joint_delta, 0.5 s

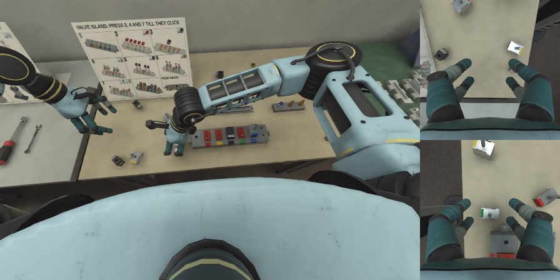R joints 84 14 -101 113 -104 56 -80, 317 118 96, -1 42 -91, 100 2 0, 63, tips 19 -40 131, 19 39 131, -19 39 131, -19 -39 131. L joints 69 87 -68 120 100 -84 32, 387 321 164, 0 -22 -98, -100 0 0, 61, tips 19 38 131, 19 -38 131, -19 -38 131, -19 39 131. Torso joints 714. Base. Camera 112 -2 570, 39 -4 -92, -9 -100 0

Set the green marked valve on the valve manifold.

R496494487493486484504501t500500500i500500500m500500500r500500500 L500500500500501501499500t500500500i500500500m500501500r500500500 B500500500
